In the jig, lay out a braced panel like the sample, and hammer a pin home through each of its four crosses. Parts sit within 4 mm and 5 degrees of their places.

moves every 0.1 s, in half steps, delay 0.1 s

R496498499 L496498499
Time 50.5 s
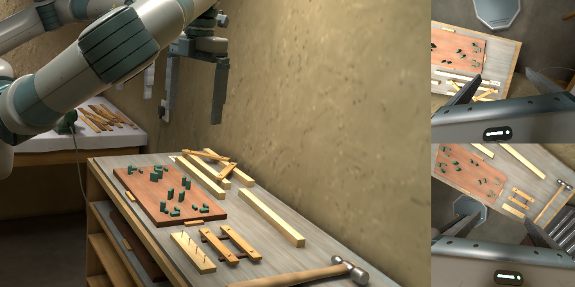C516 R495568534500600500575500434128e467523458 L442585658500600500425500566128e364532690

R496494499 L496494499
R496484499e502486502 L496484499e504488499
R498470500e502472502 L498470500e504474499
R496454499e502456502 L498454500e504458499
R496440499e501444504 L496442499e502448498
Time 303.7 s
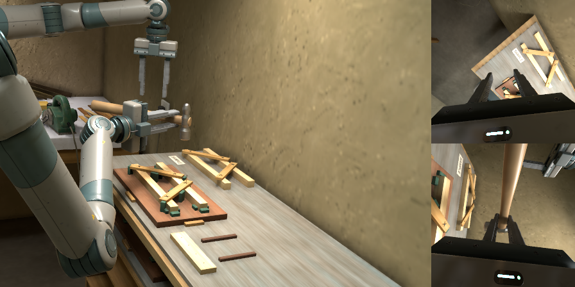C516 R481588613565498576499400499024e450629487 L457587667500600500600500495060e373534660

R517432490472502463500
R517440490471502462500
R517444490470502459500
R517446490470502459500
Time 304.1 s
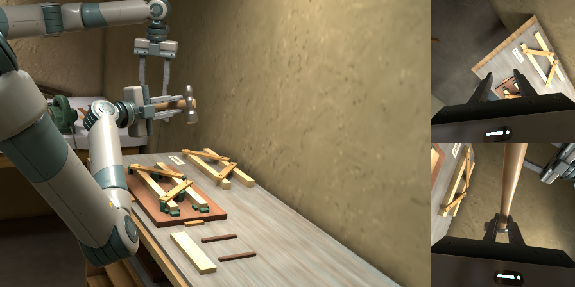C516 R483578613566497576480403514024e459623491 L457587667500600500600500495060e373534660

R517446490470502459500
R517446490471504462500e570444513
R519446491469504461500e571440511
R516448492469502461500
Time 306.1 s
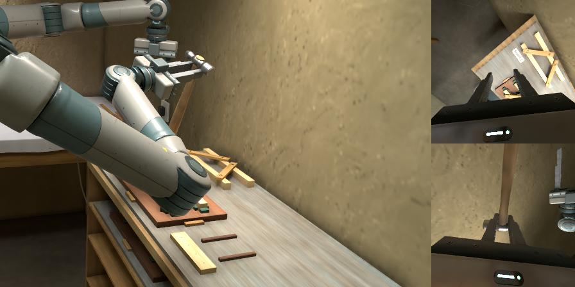C516 R493553609565492576429459557024e492592494 L457587667500600500600500495060e373534660

hold
hold
R498498496502500501500
R498502496505500503500
R497510498509500511500
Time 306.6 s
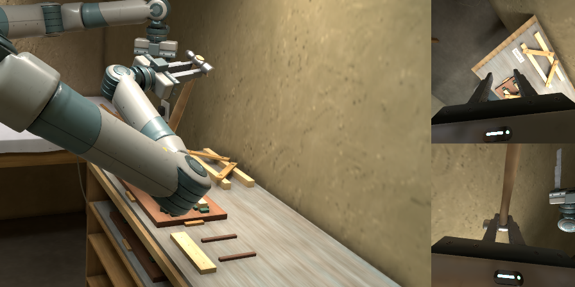C516 R493553609565493576429458557024e492592494 L457587667500600500600500495060e373534660

R494520498516500519500
R490528500522500528500
R487536501526500533500
R486542500528500537500
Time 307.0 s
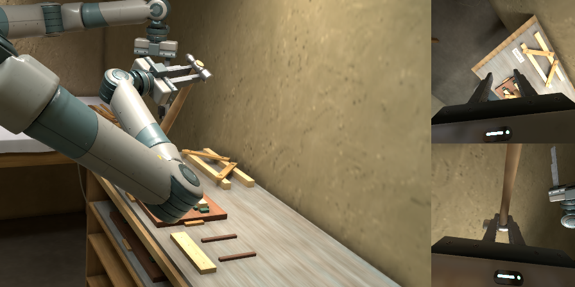C516 R492557610566494575434446553024e489597494 L457587667500600500600500495060e373534660

R486544500528500540500
R486544500530500541500
R486544502530500541500
R487544501530500541500
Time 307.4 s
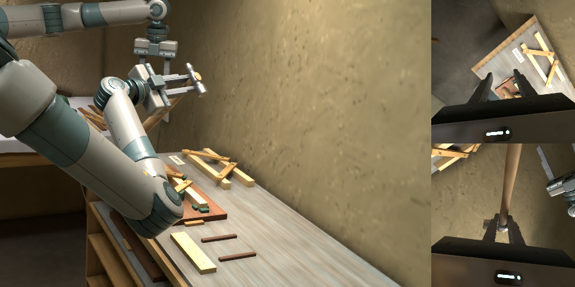C516 R490564611567497575449426543024e480606494 L457587667500600500600500495060e373534660

R486546502528500540500
R486546500528500540500
R484546501530498541500
R484544501530500541500e447542492
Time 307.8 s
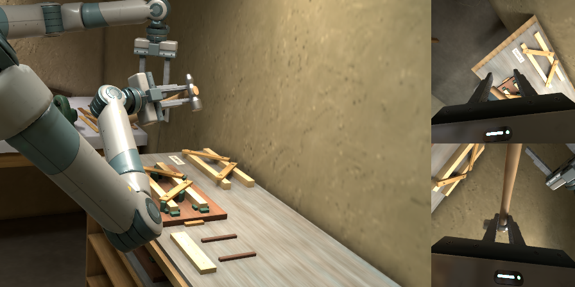C516 R488572611567501574468410530024e470615493 L457587667500600500600500495060e373534660

R486544502530500541500
R486546502530500541500
R484550501530500541500
R484562501528500537500
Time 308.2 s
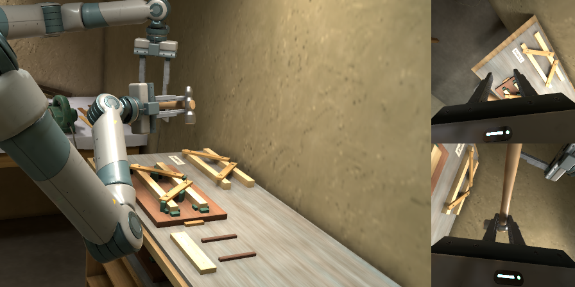C516 R486580612566504575490402514024e461621492 L457587667500600500600500495060e373534660

R487574501522500531500
R490576500517500522500
R494564498
R496544495505500506500
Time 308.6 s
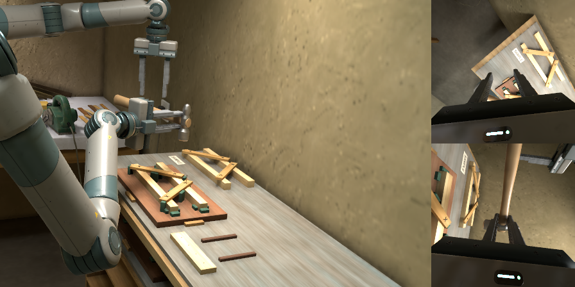C516 R484592613565506575506400502024e451628489 L457587667500600500600500495060e373534660

R498522496
hold
hold
hold
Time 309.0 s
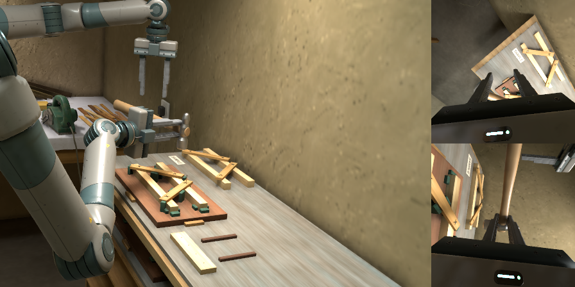C516 R484597613565506576508400501024e448630486 L457587667500600500600500495060e373534660

hold
R508354506522500479500
R512258511537500465500e553450567
R501374498522500479500e524480525
R482612480493500507500e472528450
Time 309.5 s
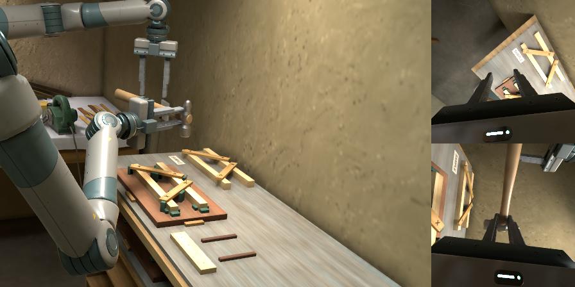C516 R485581614565495576500400493024e451627490 L457587667500600500600500495060e373534660

R470820464466500530500e425566392
R464868457457500536500e419564390
R481662474480500518500e465526453
R503398502511500491500e523484529
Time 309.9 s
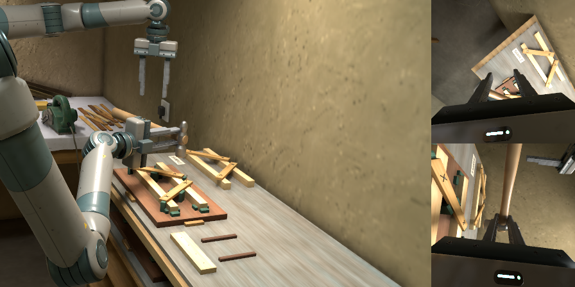C516 R482610611565507576508400503024e445633480 L457587667500600500600500495060e373534660

R525212523531500478500e570444594
R533128533544500465500e588422624
R512324511522500483500e540464558
R486590482491500509500e476522465
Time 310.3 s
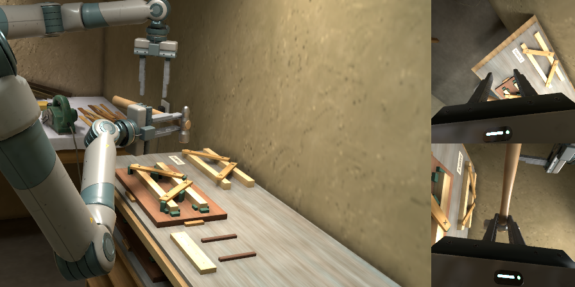C516 R484584614565494576499400493024e451628488 L457587667500600500600500495060e373534660

R468810462466500530500e426564398
R465864456460500535500e419562393
R483662476481500516500e465526453
R505396503511500491500e522482531
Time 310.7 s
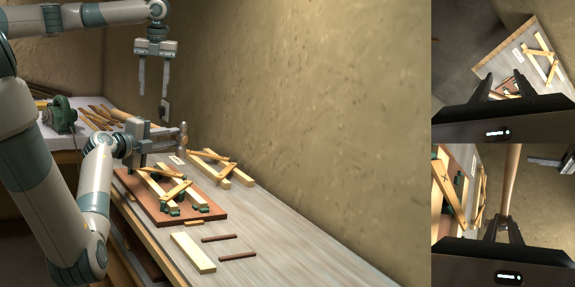C516 R482610611565507576508400503024e445633480 L457587666500600500600500495060e373534660

R525212523531500478500e570444594
R531128532544500465500e587422626
R510324510522500483500e540464558
R486590482491500509500e474522467
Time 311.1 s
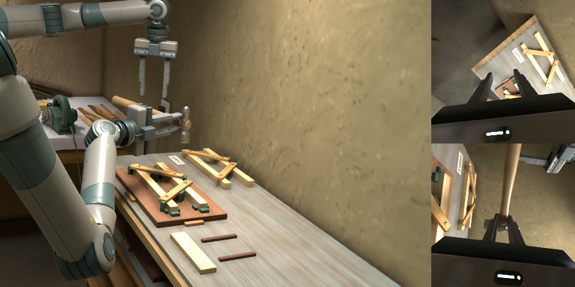C516 R484584614565494576499400493024e451628488 L457587667500600500600500495060e373534660

R470810464466500530500e427562399
R467864457458500534500e419562393
R482660477481500516500e464526454
R505396503511500491500e522482531
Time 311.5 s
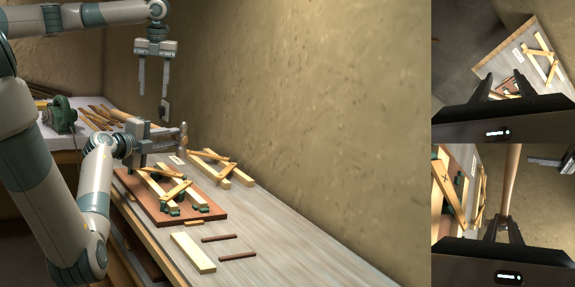C516 R482610611565507576508400503024e445633480 L457587666500600500600500495060e373534660

R525212523531502478500e570444594
R531126532544500465500e587422626
R510324510522500483500e540464558
R486590482491500509500e476522465
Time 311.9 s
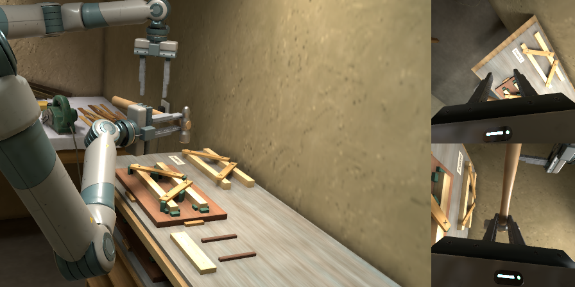C516 R484584614565494576499400493024e451628488 L457587667500600500600500495060e373534660

R469810461466500530500e427564399
R465864456458500534500e419562393
R482660477481500516500e465526453
R503418502507500493500e517486524
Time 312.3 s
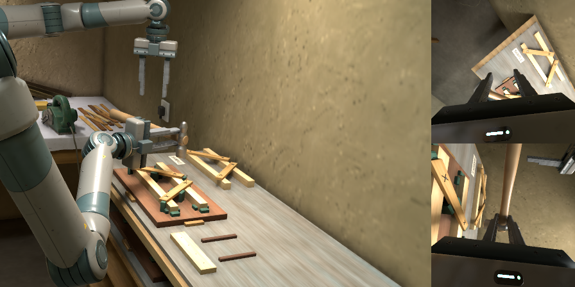C516 R482610611565507576508400503024e445633480 L457587666500600500600500495060e373534660

R511352508513500492500e537474548
R512358511517500490500e530478544
Re513490519
hold
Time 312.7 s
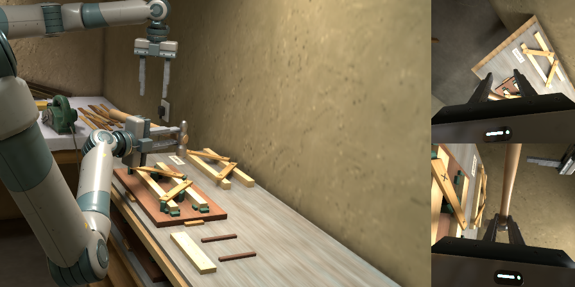C516 R483600612565503576505400500024e447631483 L457587667500600500600500495060e373534660

hold
hold
R500494497
hold
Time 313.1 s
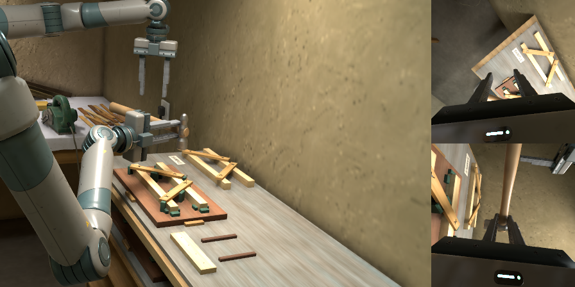C516 R483597612565500576503400498024e447631483 L457587666500600500600500495060e373534660

hold
hold
R506492485502500501500
R516486470500500503500
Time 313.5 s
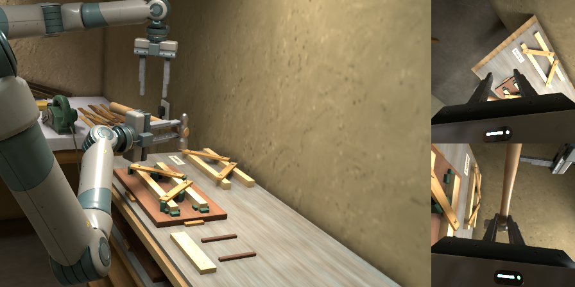C516 R483596612565500576503400498024e447631483 L457587667500600500600500495060e373534660

R535478444501500506500
R546470425500500507500
R546470425500500507500
R536474440501500506500
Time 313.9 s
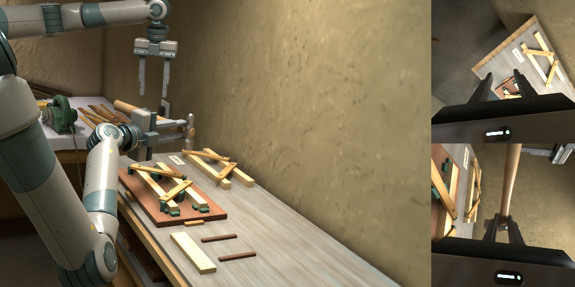C516 R488594604565503576507400498024e452631478 L457587667500600500600500495060e373534660

R522482462
hold
hold
hold
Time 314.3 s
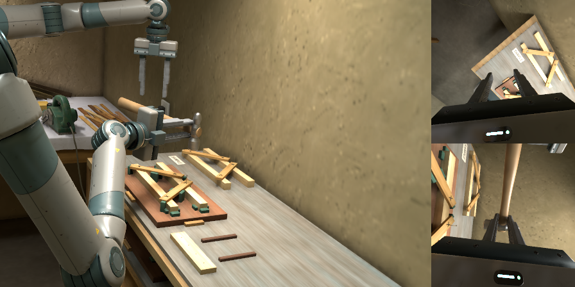C516 R492592598565504576509400499024e456630473 L457587667500600500600500495060e373534660

hold
hold
R511356508514500488500e550460558
R520262517522500479500e581428600
R508376506507500493500e549460555
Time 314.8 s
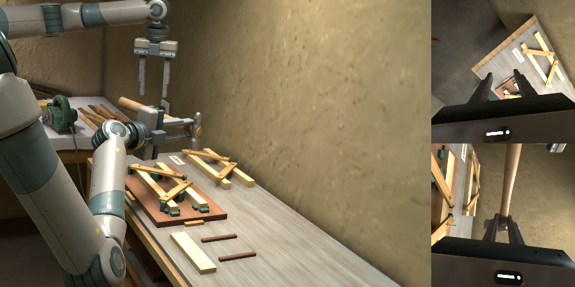C516 R492588598565503576507400497024e457629474 L457587667500600500600500495060e373534660

R488612486482500514500e478520462
R470820466461500534500e419568386
R465868456459500537500e409568376
R481662474480500518500
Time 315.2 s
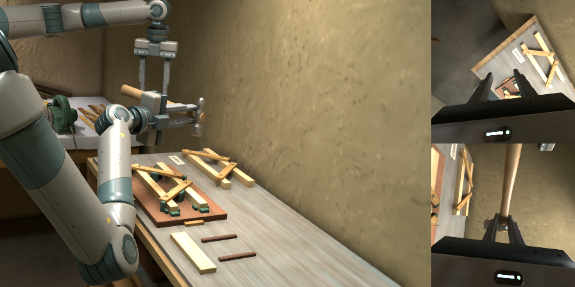C516 R493589599565507576510400501024e459628475 L457587667500600500600500495060e373534660

R503396502511500491500
R525212523531502478500e578440607
R531130532544500465500e596416637
R509326511523500482500e545462561
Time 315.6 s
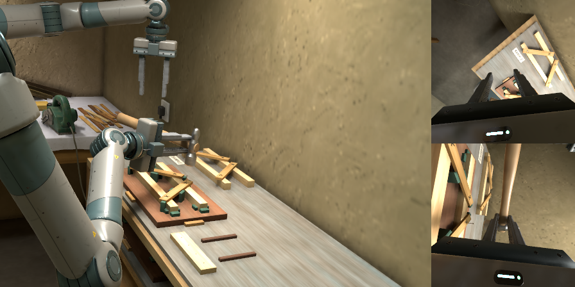C516 R492595597565510576512401504024e457629473 L457587666500600500600500495060e373534660

R486592482491500509500e473526459
R468812462466500530500e418570385
R465866456459500537500
R482662477481500516500
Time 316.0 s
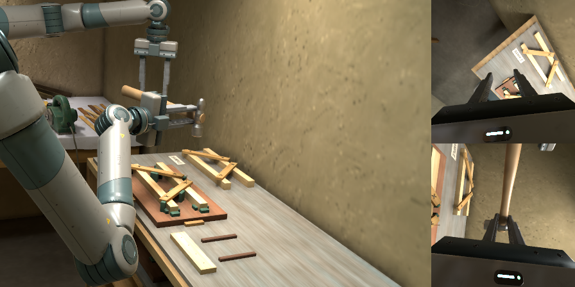C516 R493590598565507576510401501024e459628475 L457587667500600500600500495060e373534660

R504396505511500491500
R525212523531500478500e579440606
R531128532544500465500e602414636
R510324510523500482500e549460559
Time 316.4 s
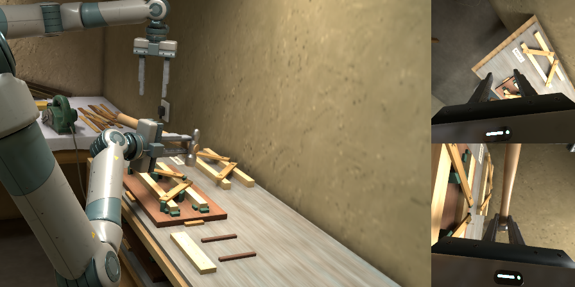C516 R492595597565510576512401504024e457629473 L457587666500600500600500495060e373534660

R486590482491500509500e475524460
R468812462466500530500e418570385
R464866457459500537500
R482662477481500516500
